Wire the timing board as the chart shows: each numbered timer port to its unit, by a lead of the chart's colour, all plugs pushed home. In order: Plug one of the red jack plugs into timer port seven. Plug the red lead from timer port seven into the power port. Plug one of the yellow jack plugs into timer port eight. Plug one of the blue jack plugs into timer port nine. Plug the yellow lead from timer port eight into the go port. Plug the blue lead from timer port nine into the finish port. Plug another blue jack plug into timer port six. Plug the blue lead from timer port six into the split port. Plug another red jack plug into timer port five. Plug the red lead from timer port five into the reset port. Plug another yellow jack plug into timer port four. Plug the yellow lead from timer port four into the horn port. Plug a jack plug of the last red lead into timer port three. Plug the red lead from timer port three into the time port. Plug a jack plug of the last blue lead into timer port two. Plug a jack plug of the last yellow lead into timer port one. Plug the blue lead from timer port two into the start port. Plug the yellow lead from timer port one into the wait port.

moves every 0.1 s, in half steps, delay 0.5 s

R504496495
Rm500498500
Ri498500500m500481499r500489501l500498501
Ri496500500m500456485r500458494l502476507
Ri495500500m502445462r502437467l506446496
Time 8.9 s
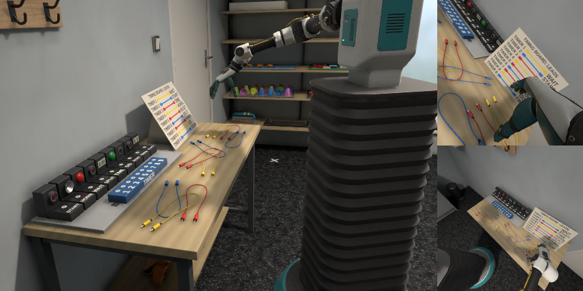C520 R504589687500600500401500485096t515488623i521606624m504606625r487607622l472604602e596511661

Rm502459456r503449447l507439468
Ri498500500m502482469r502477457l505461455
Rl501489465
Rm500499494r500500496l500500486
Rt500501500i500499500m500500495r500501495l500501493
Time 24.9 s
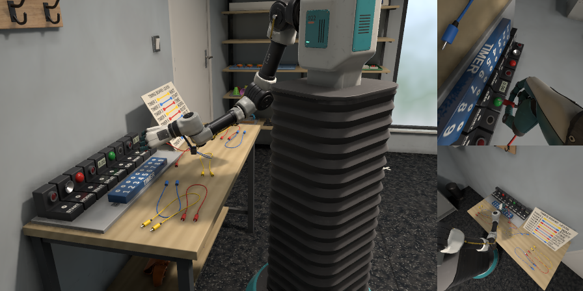C520 R422614570426542552442500418001t519535606i520557607m506545562r489543555l478542551e539571597

hold
hold
R503496500
hold
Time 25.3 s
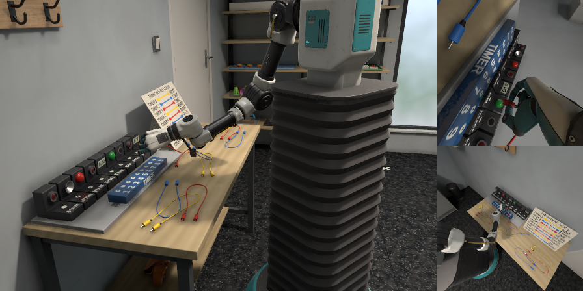C520 R421616569426542552442500418001t519535606i520557607m506545562r489543555l478542551e538571596

hold
R502494499
hold
hold
hold
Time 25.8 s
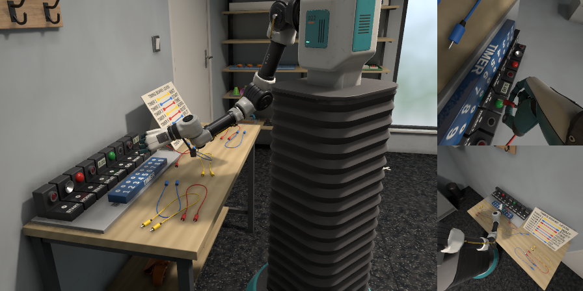C520 R422616570426542552443500418001t519535606i520557607m506545562r489543555l478542551e539571597

hold
R500508497
R499520498498500501500
R499532498
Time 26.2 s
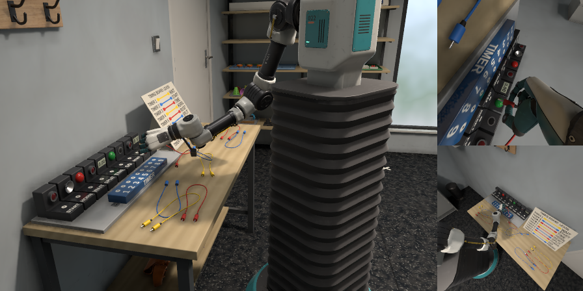C520 R422616570426542552442500418001t519535606i520557607m506545562r489543555l478542551e539571597

R500538500498500501500
R500530500
R500518500497498500500
R502506499
hold
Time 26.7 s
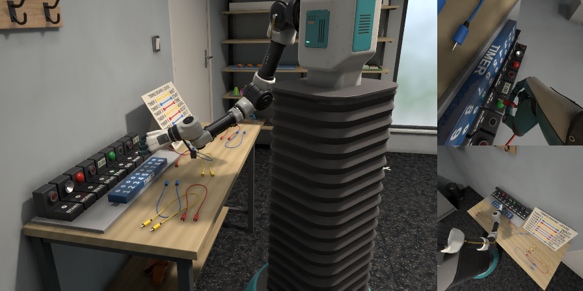C520 R421619570426542552442499418001t519535606i520557607m506545562r489543555l478542551e537571596

hold
hold
hold
hold
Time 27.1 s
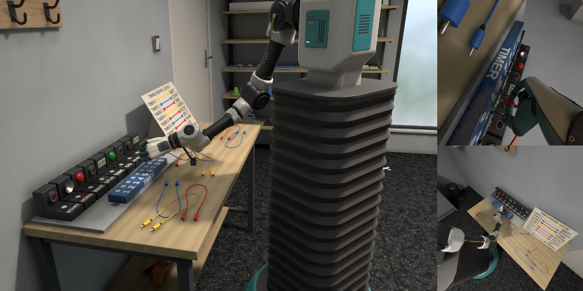C520 R421625570425542551443498418001t519535606i520557607m506545562r489543555l478542551e535570595

hold
R502498499
R502500499
R502504499
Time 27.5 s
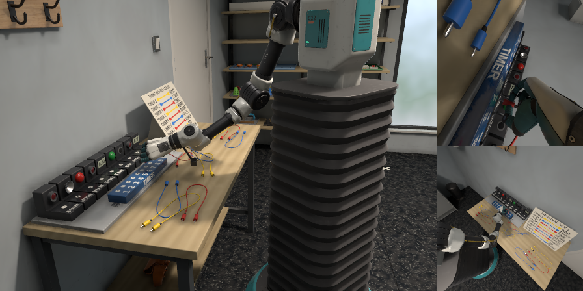C520 R421625570425543551443498418001t519535606i520557607m506545562r489543555l478542551e535570596

R502506499
R502506499
R503506498
Rt502509496i501490495
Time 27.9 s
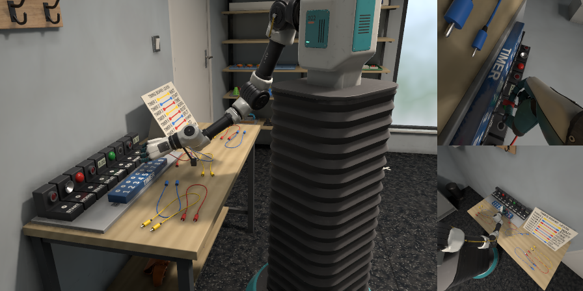C520 R421626570425543551443498418001t519535606i520557607m506545562r489543555l478542551e535570596

Rt502511495i501488494
Rt502513494i501487492
Rt502515492i501485490
Rt503519489i502481486
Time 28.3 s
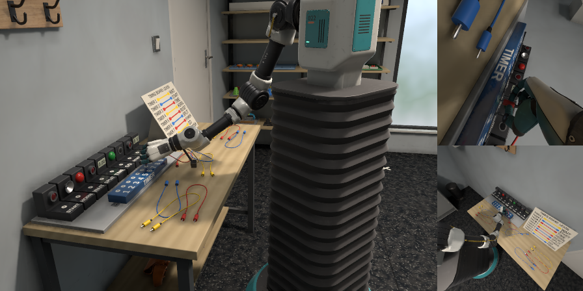C520 R421628570425542551443498418001t519535605i520557607m506545562r489543555l478542551e534570595

R504504499t503520488
R506510498t504521487i505480486
R509516498
R511520501
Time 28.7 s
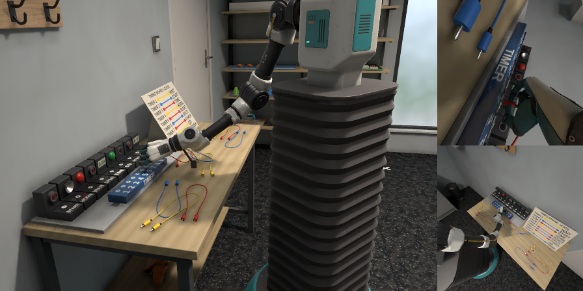C520 R421628570425542551443498418001t519535606i520557608m506545562r489543555l478542551e534570595

R512524503
R512528503
R511528504t503520487i505479485
hold
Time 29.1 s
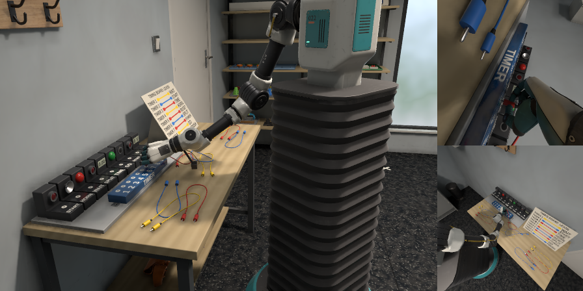C520 R422629570425542551443497418001t519536605i518557608m506545562r489543555l478542551e534570595

hold
hold
R508510501
R507506500500500500500
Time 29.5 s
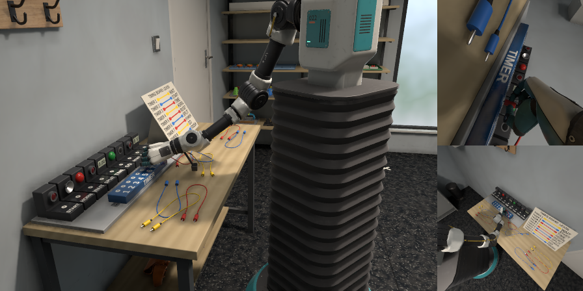C520 R422630570425542551443496418000t518536605i518558608m506545562r489543555l478542551e533570595

R504500499
R502496499t503515491i504483489
R502496499502498499500t500506497i501494497
Rt499499500i500501500
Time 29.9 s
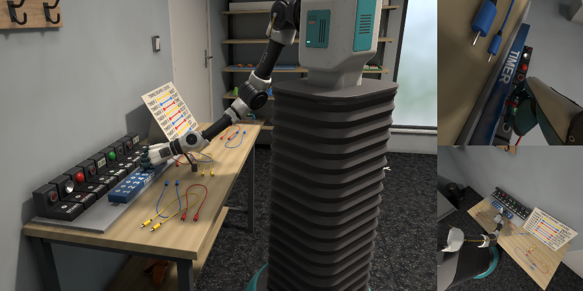C520 R422631570425542551443496418000t517537605i518558608m506545562r489543555l478542551e532570594

Rt499497500i499503500
Rt500495500i500505499
Rt500492500i499508499m500499505r500498504l500498504
Rt501495501m500499506r500499503l500499503
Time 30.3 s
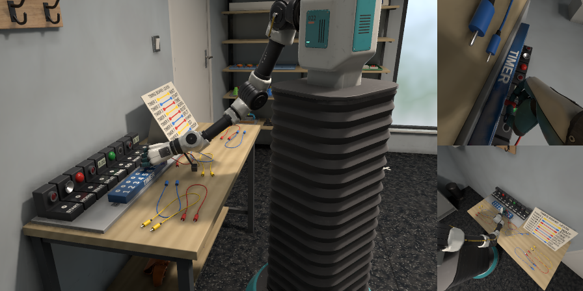C520 R422631570425542550443496418000t517536606i518557608m506545562r489543555l478542551e533570595

Ri500503500m500500506r500498506l501498506
R503494498m500500506r500499503l501500503
R506488495i500499500m500500505l500500503
R510480493m500499505r500500502l500500502
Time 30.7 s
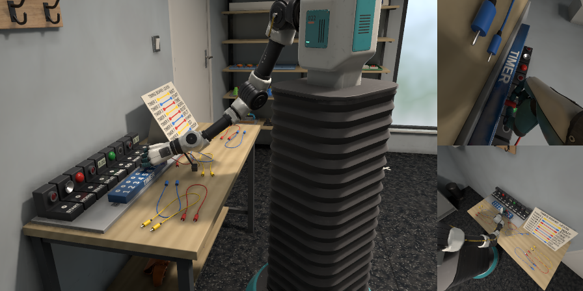C520 R422631570424542550443497418009t516531605i518563608m506545563r490543556l478542551e533570595

R514466489
R519454485r500500502
R520456487r500500502l501500501
R516464488r500500502
